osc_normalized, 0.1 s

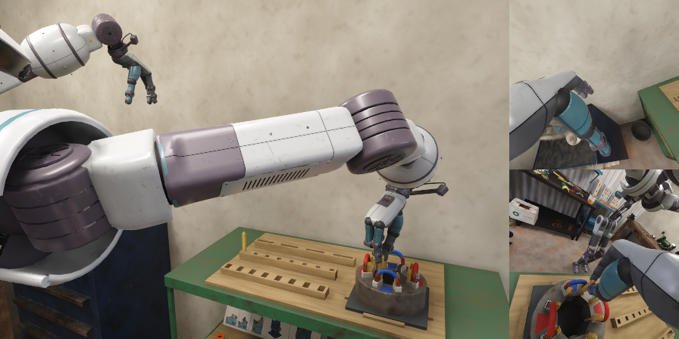R 587 -652 166, -6 5 -100, -75 65 8, 0, tips 21 44 153, 25 69 155, 8 55 79. L 772 180 592, 0 0 -100, -100 0 0, 119, tips 21 14 152, 30 -130 154, 6 -130 154. Base. Camera -310 -597 582, 93 30 -20, 30 -95 -3

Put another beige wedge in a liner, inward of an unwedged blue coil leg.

[-0.004, 0.003, -0.026, 0.000, 0.000, 0.000, 1.00, 0.000, 0.000, 0.000, 0.000, 0.000, 0.000, 0.000, 0.000, 0.000, 0.000, 0.000, 0.000, 0.000, 0.000, 0.000, -1.00, 0.000, 0.000, 0.000, 0.000, 0.000, 0.000, 0.000, 0.000, 0.000, 0.000, 0.000, 0.000]
